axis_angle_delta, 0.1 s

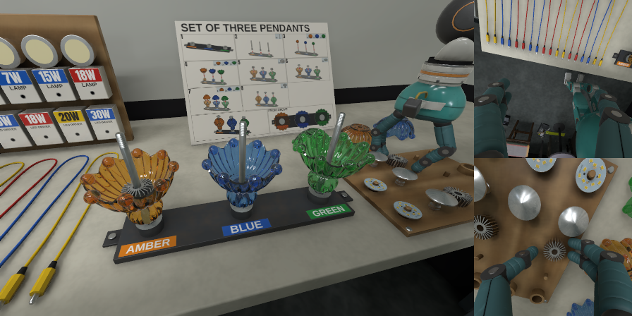R 417 -449 25, 0 0 -100, 95 31 0, 45, tips 0 -32 145, 12 31 146, -12 30 146. L 335 372 292, 0 0 -100, 7 -100 0, 126, tips 0 75 145, 12 -74 147, -12 -74 147. Base. Head -18 32. Camera 193 -27 241, 80 -26 -53, -31 -95 0

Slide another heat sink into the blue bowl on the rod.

right position: 0.0 0.0 0.0; gripper: 3.5; thumb: 0.0 0.8 0.0; index: 0.0 -0.8 0.0; middle: 0.0 -0.8 0.0
left position: 0.0 0.0 0.0
base: 0.0 0.0 0.0
